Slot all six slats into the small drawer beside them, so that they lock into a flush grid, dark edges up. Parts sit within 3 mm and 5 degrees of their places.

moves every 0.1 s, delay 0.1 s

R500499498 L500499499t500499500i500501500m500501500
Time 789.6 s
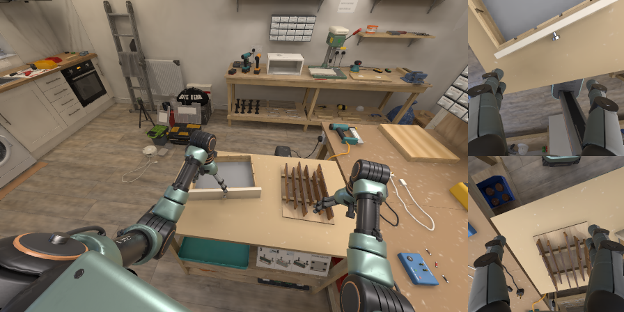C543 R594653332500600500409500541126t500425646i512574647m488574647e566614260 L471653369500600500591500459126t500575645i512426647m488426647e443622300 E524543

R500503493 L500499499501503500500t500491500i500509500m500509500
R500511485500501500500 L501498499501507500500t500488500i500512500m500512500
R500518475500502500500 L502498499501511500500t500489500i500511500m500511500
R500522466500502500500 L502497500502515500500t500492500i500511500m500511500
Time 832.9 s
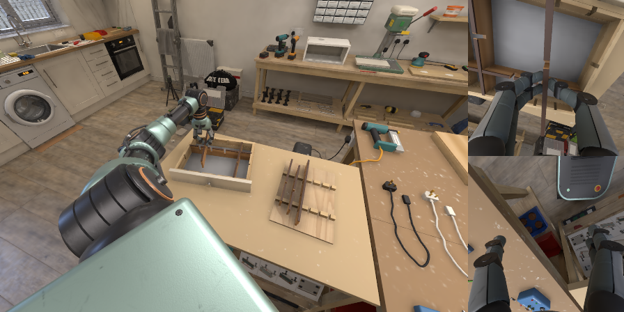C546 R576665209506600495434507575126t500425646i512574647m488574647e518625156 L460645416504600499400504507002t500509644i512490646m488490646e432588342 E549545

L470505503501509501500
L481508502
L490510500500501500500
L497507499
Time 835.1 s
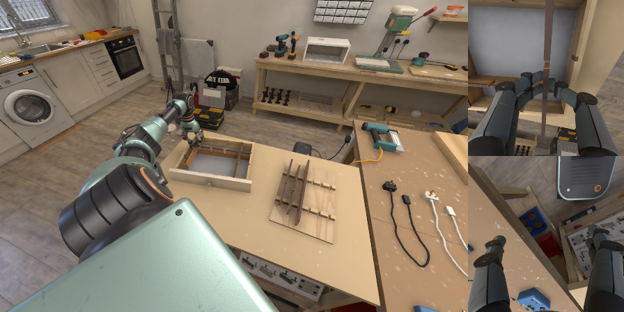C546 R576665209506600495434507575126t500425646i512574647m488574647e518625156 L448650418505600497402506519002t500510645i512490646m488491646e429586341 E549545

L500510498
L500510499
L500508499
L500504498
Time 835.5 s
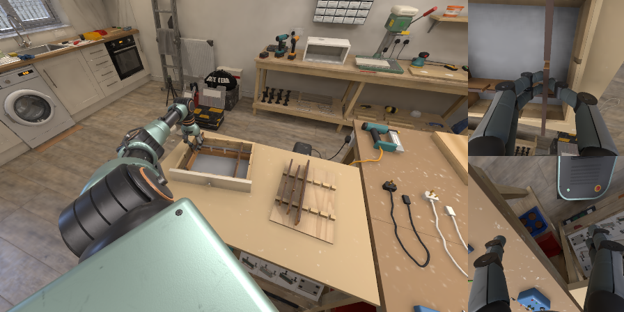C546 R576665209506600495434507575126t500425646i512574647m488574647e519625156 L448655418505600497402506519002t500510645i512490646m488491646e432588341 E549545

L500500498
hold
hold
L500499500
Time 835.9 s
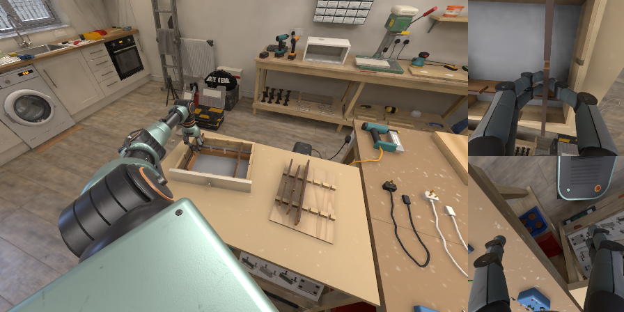C546 R576665209506600495434507575126t500425646i512574647m488574647e519625156 L448657418505600497402506519002t500510645i512490646m488491646e432589341 E549545

hold
L500500500
L500501499
L500502498
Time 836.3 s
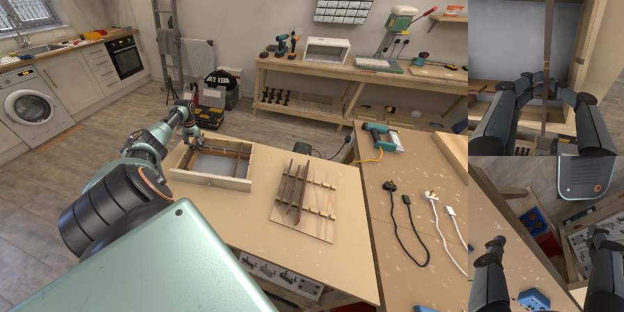C546 R576665208506600495434507575126t500425646i512574647m488574647e518625156 L448658418505600497402506519002t500510645i512490646m488491646e433589342 E549545

L500502498
L500503498
L500502499
L500501499
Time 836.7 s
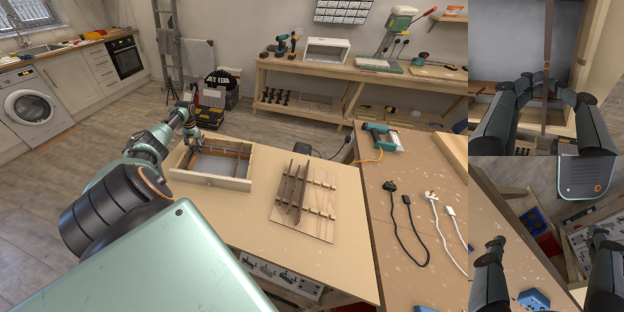C546 R576665209506600495434507575126t500425646i512574647m488574647e519625156 L448659418505600497402506519002t500510645i512490646m488491646e434590342 E549545

hold
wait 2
L499497498
L499496498
L500496499
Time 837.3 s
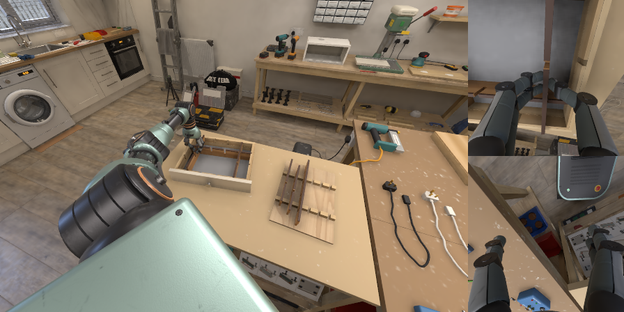C546 R576665208506600495434507575126t500425646i512574647m488574647e518625156 L448660418505600497402506519002t500510645i512490646m488491646e434590342 E549545

hold
L500499499
L500500499
L500500499m500518490
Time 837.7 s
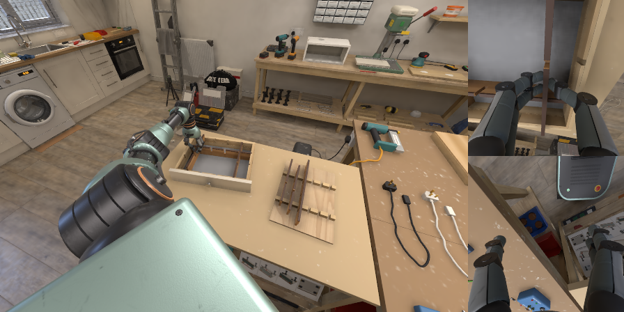C546 R576665209506600495434507575126t500425646i512574647m488574647e518625156 L448659418505600497402506519002t500510645i512490646m488491646e434590342 E549545

L500500498
hold
hold
hold
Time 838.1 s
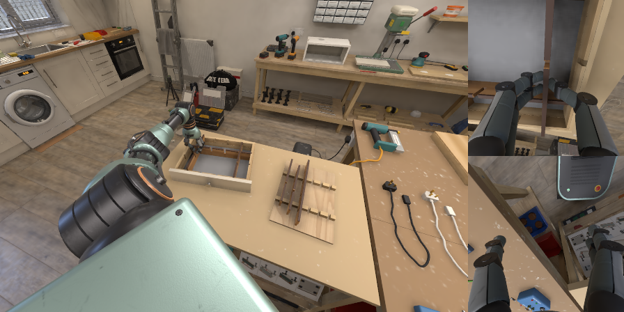C546 R576665209506600495434507575126t500425646i512574647m488574647e518625156 L448660418505600497402506519002t500510645i512491646m488491646e435590342 E549545

L500503499
L500507499
L500509498
L500509499
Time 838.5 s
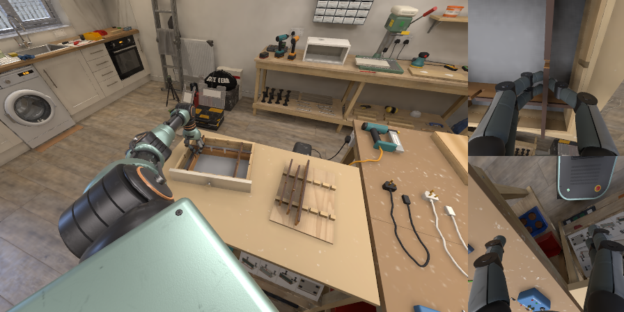C546 R576665209506600496434507575126t500425646i512574647m488574647e518625156 L448662418505600497402506519002t500510645i512491646m488491646e436591342 E549545

L500509500
L500507500t500486493i500512495m500513494
L500502499t500495498i500504498m500505498
Lt500501500i500499500m500499500
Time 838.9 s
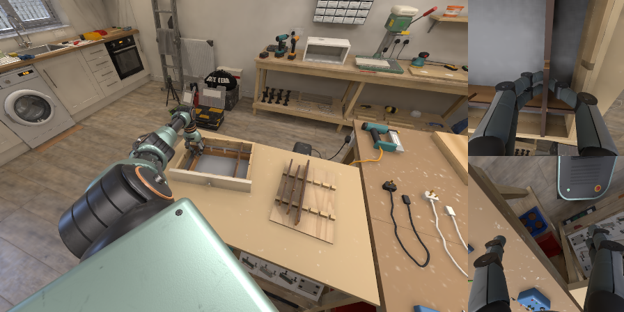C546 R576665209506600495434507575126t500425646i512574647m488574647e518625156 L448665419505600497402506519003t500510645i512490646m488490646e438592342 E549545

L500500499t500502500i500498500m500498500
L500497499t500503500i500497500m500497500
L500486498t500504500i500496500m500497500
L501473497i500497500m500497500
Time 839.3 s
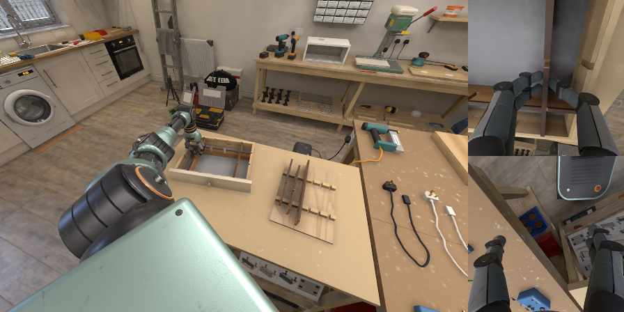C546 R576665209506600495434507575126t500425646i512574647m488574647e518625156 L448665418505600497402506519008t500513645i512488646m488488646e438592342 E549545

L509467494t500503500i500497500
L519469489500501500500m500498500
L533480483500502500500t500502500
L544491480500502500500
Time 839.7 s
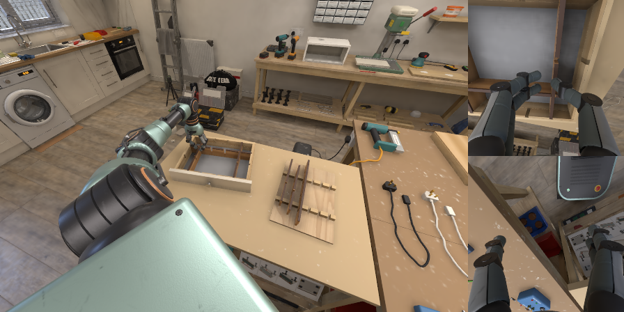C546 R576665209506600495434507575126t500425646i512574647m488574647e519625156 L454652416505600498402505520015t500516645i512484646m488485646e431588341 E549545

L548497478500502500500m500499500
L549498477500503500500
L549499476500503500500
L548499477500503500500
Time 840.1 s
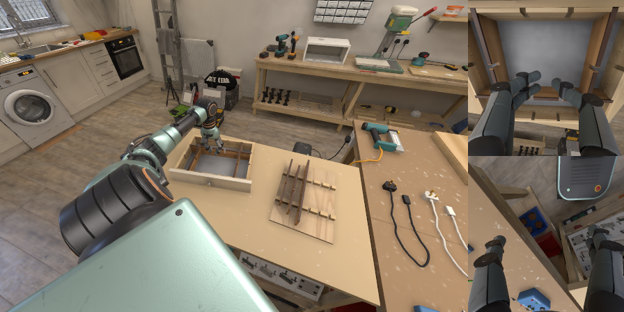C546 R576665209506600495434507575126t500425646i512574647m488574647e518625156 L475651406504600498403504524016t500517645i512484646m488484646e432594339 E549545

L548498477501503500500
L548498477501502501500
L549499477500502501500
L548499477500503500500
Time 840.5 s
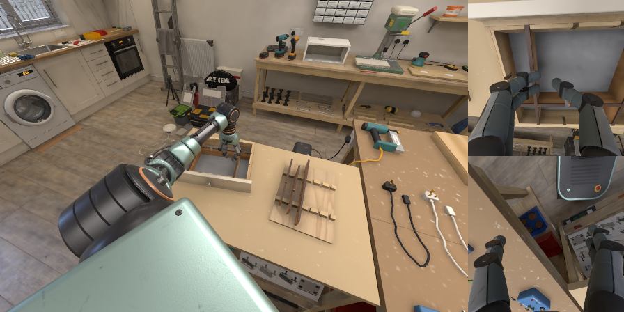C546 R576665209506600495434507575126t500425646i512574647m488574647e518625156 L496651397503600499404503528017t500517645i512484646m488484646e444604336 E549545

L549499476500503500500
L547498477500503501500
L547498477501503501500
L548499477501503500500
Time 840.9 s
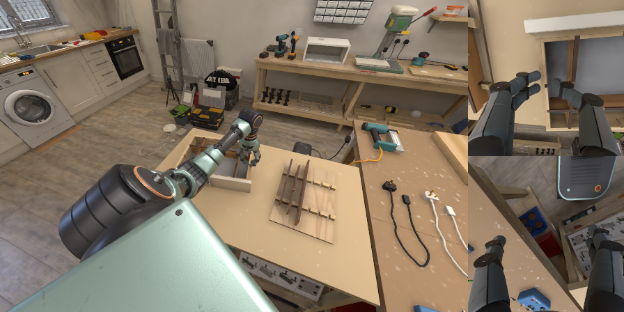C546 R576665209506600495434507575126t500425646i512574647m488574647e518625156 L517651387502600499405502532017t500517645i512484646m488484646e462612332 E549545

L548499477500502500500
L547499477500502501500
L547499478501503501500
L547499478501503501500
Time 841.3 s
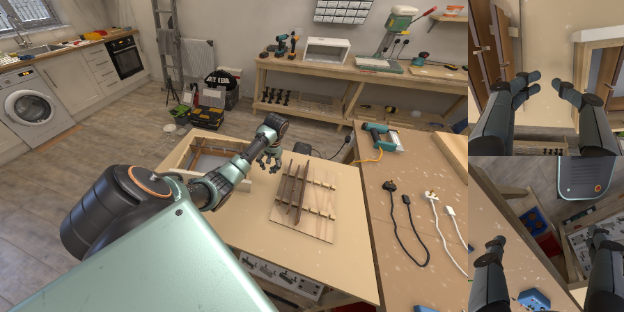C546 R576665209506600495434507575126t500425646i512574647m488574647e518625156 L538651377501600499407501536017t500517645i512484646m488484646e482615324 E549545

L548500477500502500500
L546500478500502500500
L537502482
L529505486
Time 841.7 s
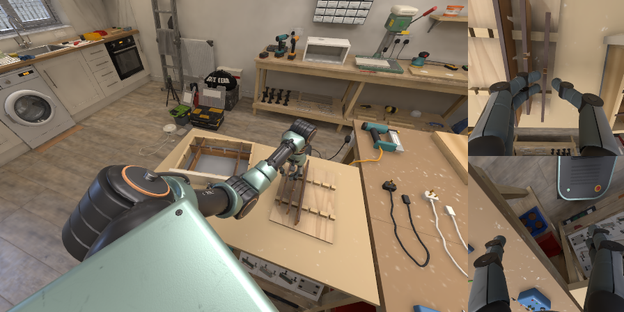C546 R576665209506600495434507575126t500425646i512574647m488574647e517625156 L559652368499600499408500539017t500517645i512484646m488484646e500612317 E549545

L519509490
L510511494
L503507498
hold
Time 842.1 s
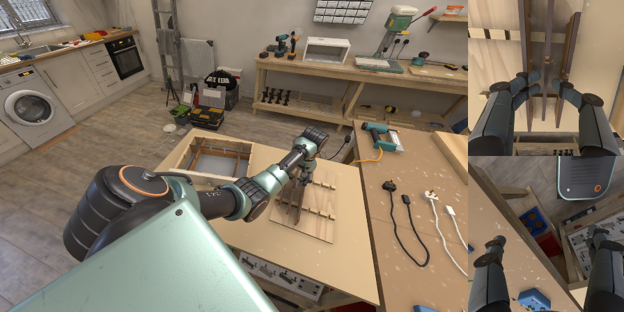C546 R576665209506600496434507575126t500425646i512574647m488574647e517625156 L566656365499600499408500539017t500517645i512484646m488484646e507609314 E549545

hold
L499499499
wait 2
L499500500
L498500500
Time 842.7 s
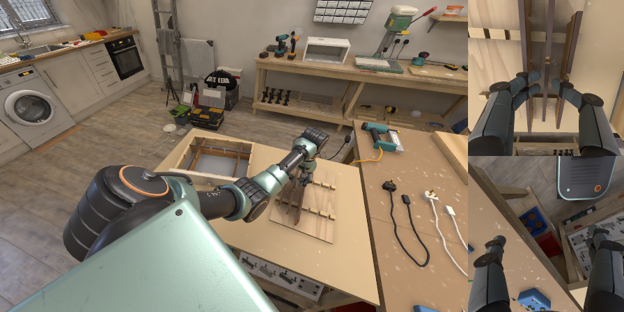C546 R576665209506600496434507575126t500425646i512574647m488574647e518625156 L566656365500600499408500539017t500517645i512484646m488484646e507609314 E549545

hold
hold
hold
L499508500501501500500
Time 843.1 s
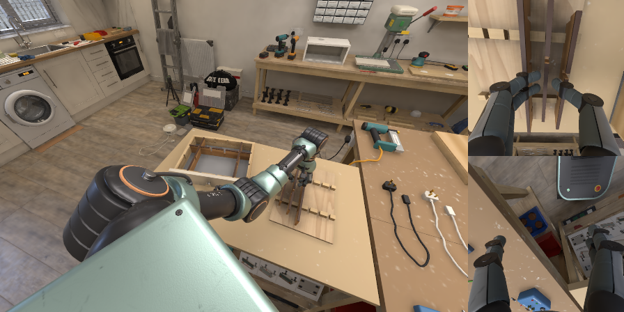C546 R576665209506600496434507575126t500425646i512574647m488574647e518625156 L566656365500600499408500539017t500517645i512484646m488484646e507609314 E549545

L499517501t500497500i500503500m500503500
L499520500t500496500i500504500m500504500
L499516500
L499509499t500496500i500504500m500504500
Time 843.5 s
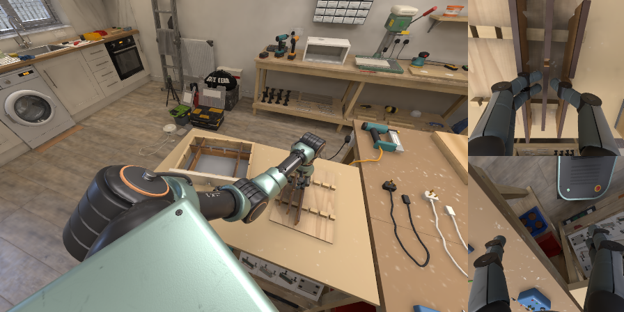C546 R576665209506600496434507575126t500425646i512574647m488574647e518625156 L566663365500600500408500540011t500515645i512487646m488486646e506610313 E549545

Lt500496500i500504500m500504500
Li500504500m500504500
Lt500501500i500499500m500504500
Lt500493497i500505498m500505498
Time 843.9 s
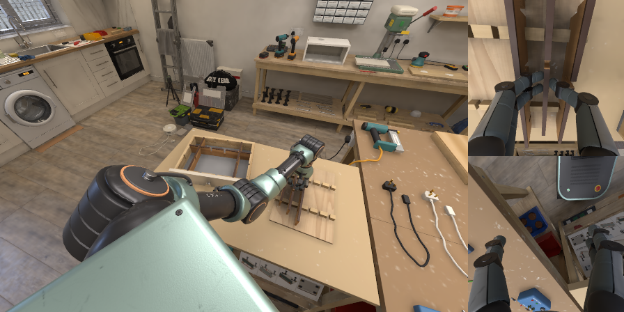C546 R576665209506600496434507575126t500425646i512574647m488574647e518625156 L566665365500600500408500540006t500512645i512489647m488489647e506610313 E549545

L499497500t500485493i500511495m500510495
L499487500t500478488i500516492m500515492
L499473500t500480490
L499462500t500480490i500516493m500515493
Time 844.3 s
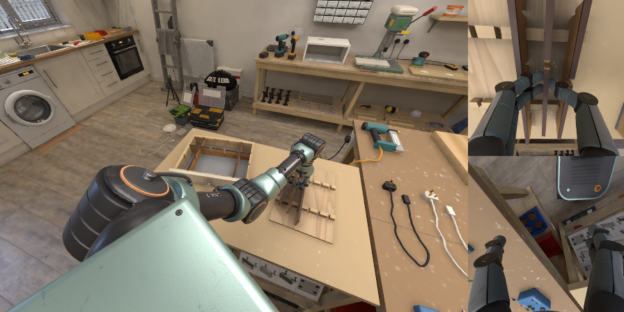C546 R576665208506600495434507575126t500425646i512574647m488574647e518625156 L566661365500600500408500540003t500510644i512491646m488491646e506610313 E549545

L496458501t500481490
L483463510500499499500
L469476519
L459488525500498500500
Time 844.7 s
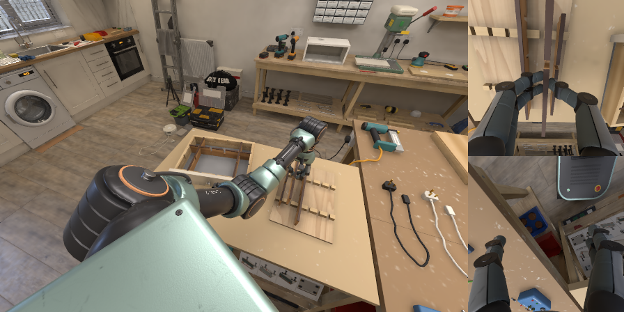C545 R576665209506600496434507575126t500425646i512574647m488574647e517625156 L561646369501600501408500539002t500510644i512491646m488491646e505609316 E549545

L454494529500497500500
L453498529499496499500
L453499528499496499500
L453499527500497500500
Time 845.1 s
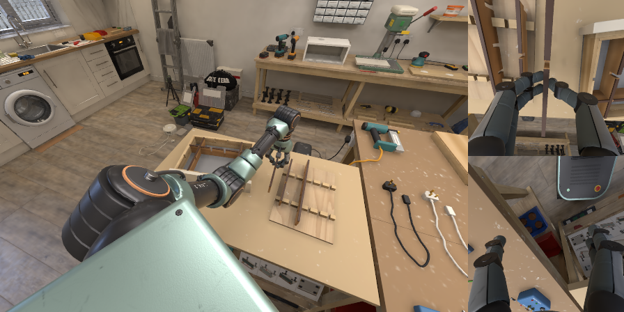C546 R576665208506600496434507575126t500425646i512574647m488574647e518625156 L542644381502600500406502534002t500510644i512491646m488491646e491610325 E549545

L451499527500497500500
L450499525500497499500
L449499524500496499500
L449499523500496499500
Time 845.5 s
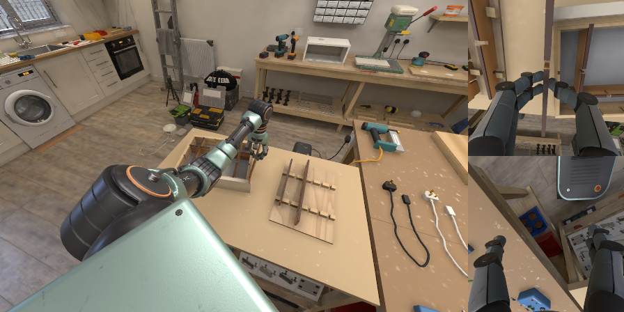C546 R576665209506600496434507575126t500425646i512574647m488574647e518625156 L521644393502600500405502530002t500510644i512491646m488491646e473609333 E549545

L450498521500497499500
L448498521500497500500
L450499520500497500500
L448499519500496499500
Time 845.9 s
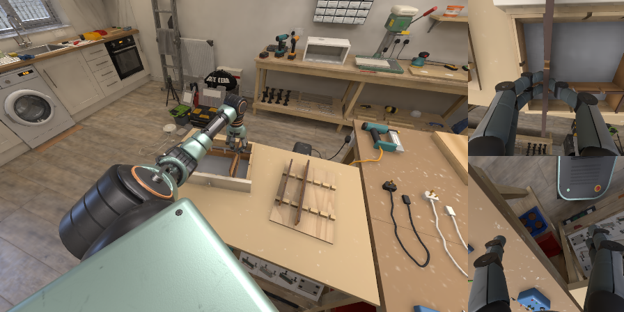C546 R576665209506600496434507575126t500425646i512574647m488574647e518625156 L499644403503600499403503525002t500510644i512491646m488491646e454603339 E549545

L449498517500496499500
L450498516
L453500514500498500500
L459502512
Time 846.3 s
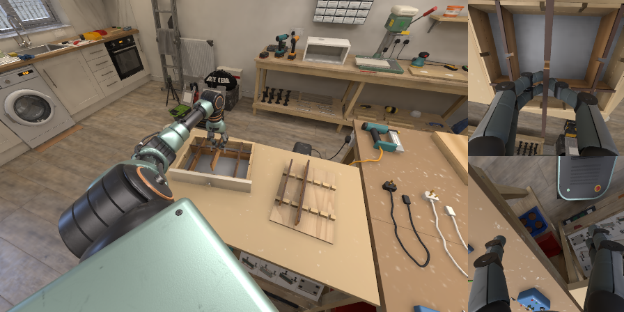C546 R576665209506600495434507575126t500425646i512574647m488574647e518625156 L477644411505600499402505521002t500510644i512491646m488491646e439594341 E549545

L469505509
L482510505
L491512502
L497508499
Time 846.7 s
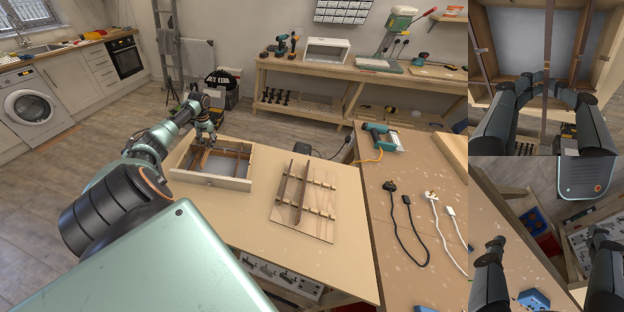C546 R576665209506600495434507575126t500425646i512574647m488574647e519625156 L465648415505600499402505520002t500510644i512491646m488491646e433590341 E549545

hold
hold
hold
hold
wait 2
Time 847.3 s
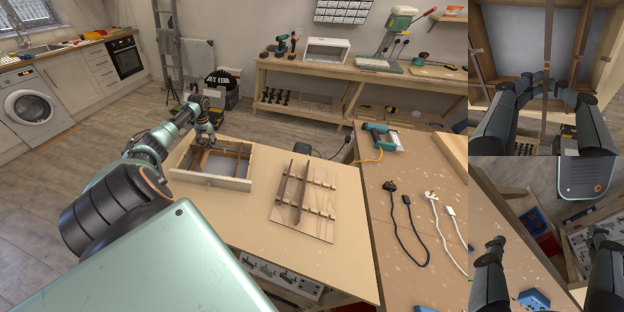C546 R576665209506600495434507575126t500425646i512574647m488574647e518625156 L464650415504600499402504520002t500510644i512491646m488491646e433591341 E549545

L501497498
hold
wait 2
L500500499
L500502499499500501500
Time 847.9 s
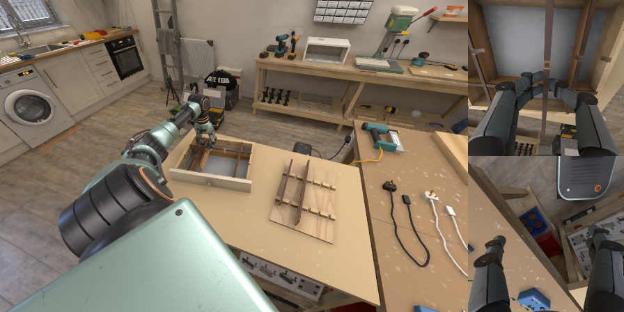C546 R576665209506600495434507575126t500425646i512574647m488574647e518625156 L465649415504600499402504520002t500510644i512491646m488491646e433591341 E549545

L500504498
L500507498
L500510498
L500511498m500516492
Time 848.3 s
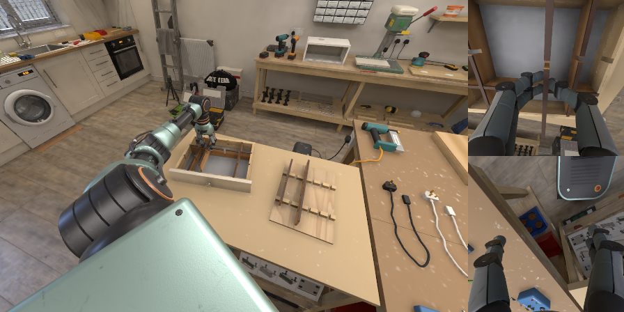C546 R576665209506600495434507575126t500425646i512574647m488574647e518625156 L465652415504600498402504520002t500510644i512491646m488491646e435592341 E549545

L500508499
L500506499
hold
L500500498
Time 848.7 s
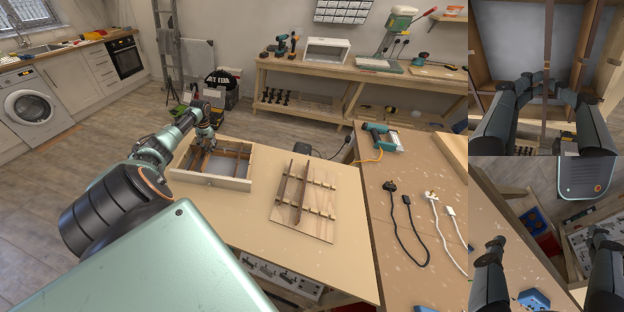C546 R576665209506600495434507575126t500425646i512574647m488574647e518625156 L465657415504600498402504520002t500510644i512491646m488491646e437594340 E549545

hold
hold
hold
L500499499
L500501499
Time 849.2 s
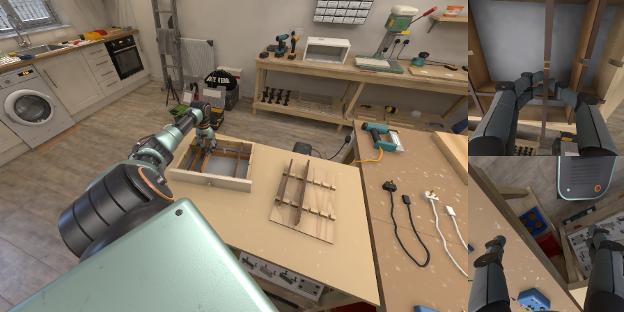C546 R576665209506600495434507575126t500425646i512574647m488574647e518625156 L465657415504600498402504520002t500510644i512491646m488491646e437594340 E549545

L500502499
L500503499
L500503499
L500502499
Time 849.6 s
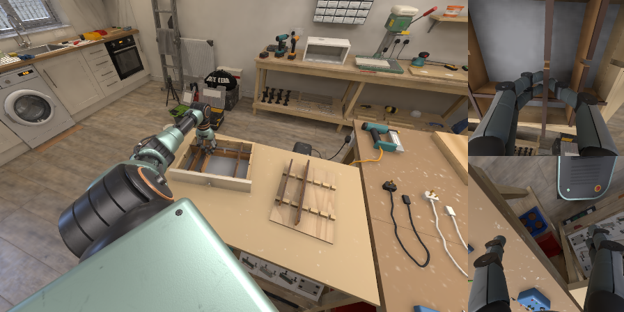C546 R576665209506600495434507575126t500425646i512574647m488574647e518625156 L465659415504600498402504520002t500510644i512491646m488491646e438595340 E549545

hold
L500499498
hold
hold
hold
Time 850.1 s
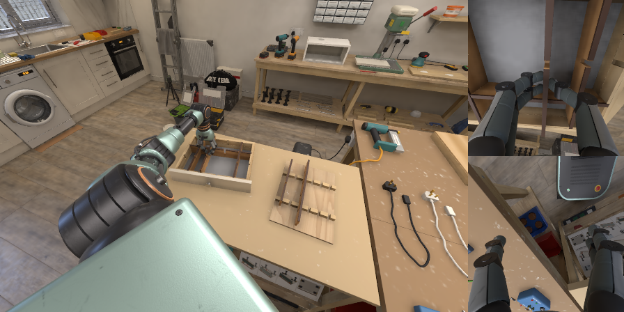C546 R576665209506600495434507575126t500425646i512574647m488574647e518625156 L465660415504600498402504520002t500510644i512491646m488491646e438595340 E549545

L500503499
L500508498
L500510498
L500509499
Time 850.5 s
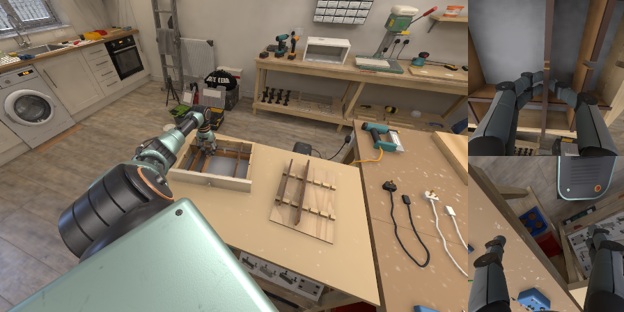C546 R576665209506600495434507575126t500425646i512574647m488574647e518625156 L465662415504600498402504520002t500510644i512491646m488491646e439596340 E549545

L500507498
L500505498t500486493i500512494m500512494
Lt500495498i500504498m500504498
L500499498t500501500i500499500m500499500
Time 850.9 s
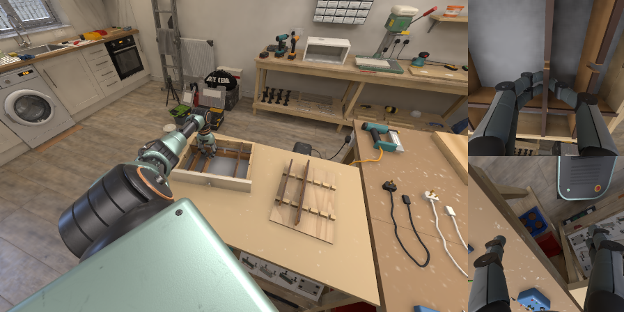C546 R576665209506600496434507575126t500425646i512574647m488574647e518625156 L465665415504600498402504520003t500510644i512490646m488491646e441597340 E549545

L500498499t500502500i500498500m500498500
L500496499t500503500i500497500m500497500
L499486499t500503500i500497500m500497500
L501474498i500497500m500497500
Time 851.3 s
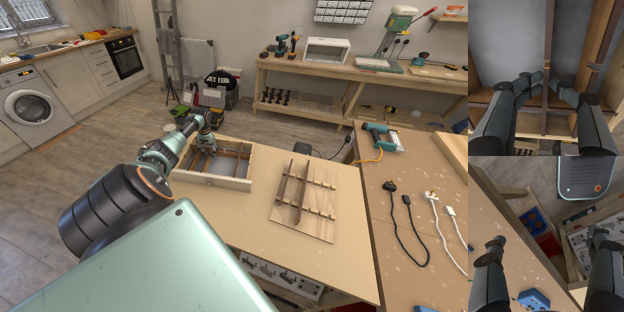C546 R576665209506600495434507575126t500425646i512574647m488574647e518625156 L465665415504600498402504519008t500513645i512488646m488488646e441597340 E549545

L509468494t500502500i500497500m500497500
L519470490500501500500t500502500
L532479485500502500500
L542490482500503500500t500502501m500499501
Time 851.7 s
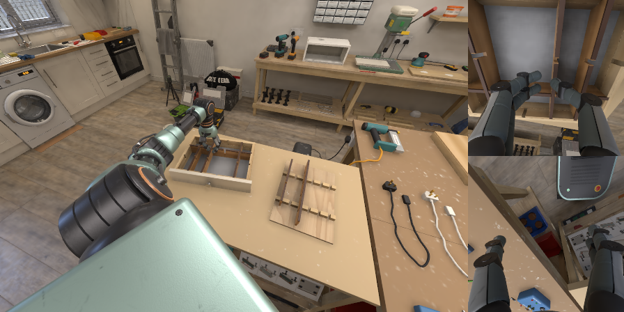C546 R576665209506600495434507575126t500425646i512574647m488574647e519625156 L471652412503600499402503521014t500516645i512485646m488485646e437594340 E549545

L547497480500503500500i500499501
L549498479501503500500
L548498479501503501500
L547499479500504501500
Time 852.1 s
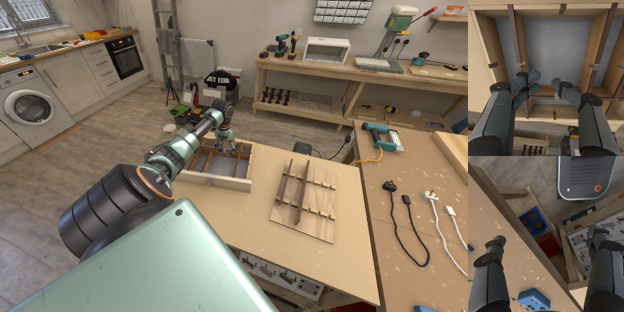C546 R576665209506600495434507575126t500425646i512574647m488574647e518625156 L491651404503600499403503525017t500517646i512484647m488484647e445601338 E549545

L547499480500504500500
L548498479500503500500
L547498479501503500500
L548499479501504500500
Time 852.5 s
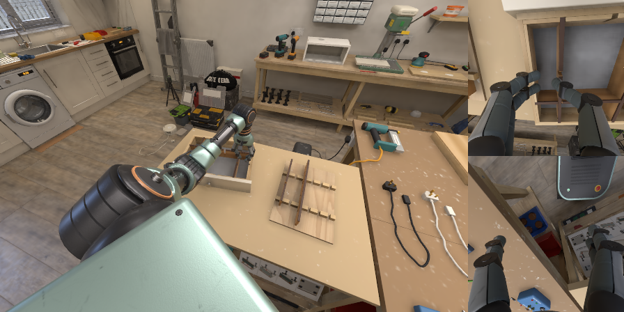C546 R576665209506600495434507575126t500425646i512574647m488574647e518625156 L512651395502600499405502530017t500517646i512483647m488484647e460608335 E549545

L548499479500504501500
L547499480500503501500
L547499480501503500500
L547499479501503500500
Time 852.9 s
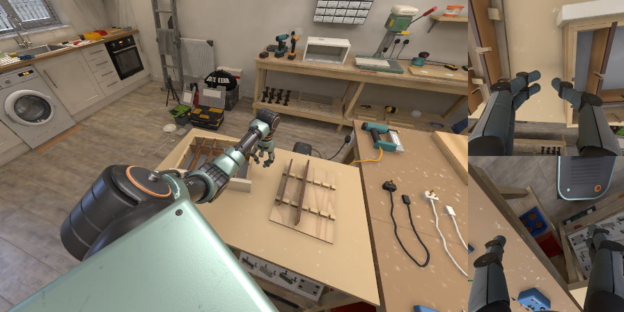C546 R576665209506600495434507575126t500425646i512574647m488574647e518625156 L533651387501600500406501535017t500517646i512483647m488484647e479611330 E549545

L546499479500503500500
L545500480500502500500
L537503484501501500500
L528505487501501500500
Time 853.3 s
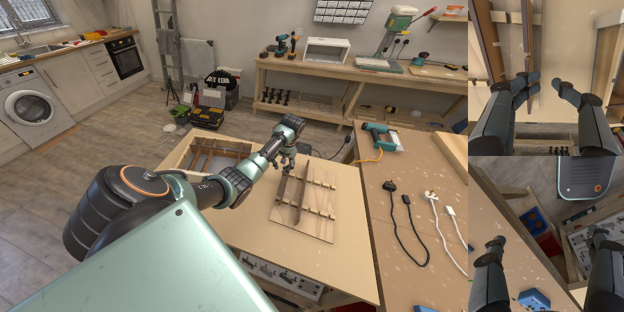C546 R576665209506600495434507575126t500425646i512574647m488574647e518625156 L553652379500600500408500538017t500517646i512483647m488484647e496609324 E549545

L517508492
L509511495
L503507498
L500502499
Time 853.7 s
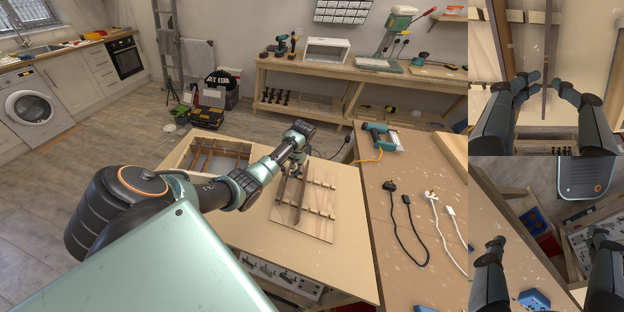C546 R576665209506600496434507575126t500425646i512574647m488574647e518625156 L560656375500600501408500539017t500517646i512483647m488484647e503607320 E549545

L499499499500500500500
hold
L500500499
L499508500
L498517500499500500500t500495500i500505500m500505500
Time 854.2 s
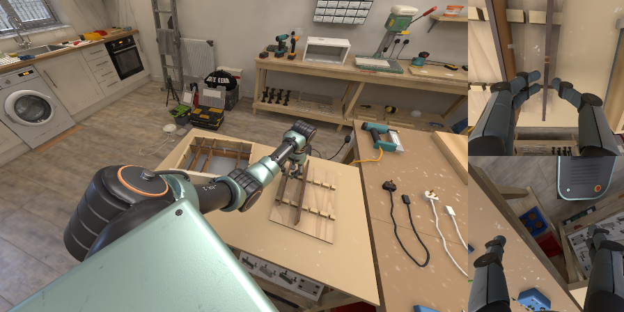C546 R576665209506600496434507575126t500425646i512574647m488574647e518625156 L560656375500600501408500539017t500517646i512483647m488484647e503607320 E549545

L498519500i500506500m500506500
L499516499t500494500i500506500m500506500
L500508499t500495500i500506500m500506500
L499502499t500495500i500506500m500506500
